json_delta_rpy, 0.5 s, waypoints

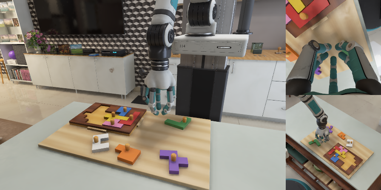R 492 -19 84, 1 0 -100, -24 97 0, 27, tips 0 -21 146, 20 -7 146, 13 18 146, -12 17 146, -21 -7 146. Camera 1006 219 376, -79 -47 -38, -50 87 -3

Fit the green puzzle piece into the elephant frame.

{"arm": {"position": {"x": -52.1, "y": 78.4, "z": -20.0}, "rotation": {"roll": -0.1, "pitch": 0.4, "yaw": 3.7}, "grip": 0.02, "thumb": {"thumb_x": 0.0, "thumb_y": 9.9, "thumb_z": -4.9}, "index": {"index_x": -13.9, "index_y": 4.3, "index_z": -7.3}, "middle": {"middle_x": -8.8, "middle_y": -12.3, "middle_z": -7.3}, "ring": {"ring_x": 8.6, "ring_y": -12.2, "ring_z": -7.2}, "little": {"little_x": 13.8, "little_y": 4.8, "little_z": -7.3}}}
